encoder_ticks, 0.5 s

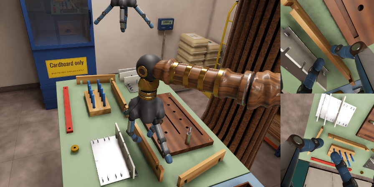R joints 75 85 -96 130 82 -89 -10, 509 -342 1180, 0 0 -100, 41 91 0, 30, tips 0 -25 179, 146 0 157, 0 25 179, -146 0 158. L joints 54 59 -107 104 56 -83 68, 591 203 926, 0 0 -100, -98 -21 0, 28, tips 0 24 179, 142 0 161, 0 -24 179, -144 0 160. Torso joints 544. Base. Camera 829 722 1475, -32 -78 -53, -94 35 5
2896,3011,961,3529,2982,1032,1938,30,0,-25,179,146,0,157,0,25,179,-146,0,158,2666,2719,835,3231,2682,1099,2824,28,0,24,179,142,0,161,0,-24,179,-144,0,160,544,0,0,2048

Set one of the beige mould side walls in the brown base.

2896,3011,962,3529,2982,1032,1938,30,0,-25,179,146,0,158,0,25,178,-146,0,158,2662,2708,815,3208,2664,1125,2823,18,0,19,179,147,0,157,0,-19,179,-146,0,158,543,0,0,2048
